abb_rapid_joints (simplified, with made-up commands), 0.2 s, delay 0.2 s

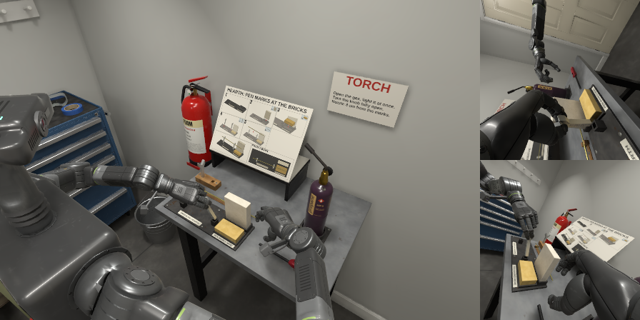R joints 48 74 -59 105 131 -36 -54, 444 -238 151, 13 45 -88, 55 71 44, 47, tips 15 16 125, 23 78 126, 6 78 126, -10 41 66, -21 39 59. L joints 50 41 -66 123 41 -41 -18, 428 1 137, 62 -21 -76, 1 97 -26, 6, tips 15 -37 124, 23 -58 125, 7 -58 125, -10 -43 56, -22 -42 51. Torso joints 349. Base. Camera -57 -528 867, 64 48 -61, 58 -81 -2
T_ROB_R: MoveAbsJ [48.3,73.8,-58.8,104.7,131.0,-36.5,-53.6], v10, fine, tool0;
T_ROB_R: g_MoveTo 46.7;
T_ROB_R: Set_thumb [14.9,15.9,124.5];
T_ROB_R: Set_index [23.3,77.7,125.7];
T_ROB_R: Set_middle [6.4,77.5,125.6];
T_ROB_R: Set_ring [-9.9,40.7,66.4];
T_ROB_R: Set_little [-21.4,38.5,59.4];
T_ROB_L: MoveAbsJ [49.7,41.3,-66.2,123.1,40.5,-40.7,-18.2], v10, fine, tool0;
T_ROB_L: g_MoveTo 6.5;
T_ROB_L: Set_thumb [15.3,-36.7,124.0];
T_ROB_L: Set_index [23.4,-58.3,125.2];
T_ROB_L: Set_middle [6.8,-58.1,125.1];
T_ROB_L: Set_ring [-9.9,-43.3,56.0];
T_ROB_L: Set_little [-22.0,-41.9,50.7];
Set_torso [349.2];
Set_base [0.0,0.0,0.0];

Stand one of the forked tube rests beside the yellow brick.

T_ROB_R: g_MoveTo 46.3;
T_ROB_R: Set_thumb [15.0,16.3,124.5];
T_ROB_R: Set_middle [6.4,77.6,125.6];
T_ROB_R: Set_ring [-9.9,40.7,66.5];
T_ROB_R: Set_little [-21.2,38.6,58.9];
T_ROB_L: MoveAbsJ [49.3,41.8,-67.2,122.1,40.6,-38.7,-20.3], v50, fine, tool0;
T_ROB_L: g_MoveTo 0.0;
T_ROB_L: Set_thumb [17.4,-59.8,115.0];
T_ROB_L: Set_index [21.3,-47.0,121.0];
T_ROB_L: Set_middle [5.9,-46.0,118.9];
T_ROB_L: Set_ring [-10.1,-42.7,56.0];
T_ROB_L: Set_little [-21.4,-41.3,51.1];
Set_base [0.1,-0.1,0.0];
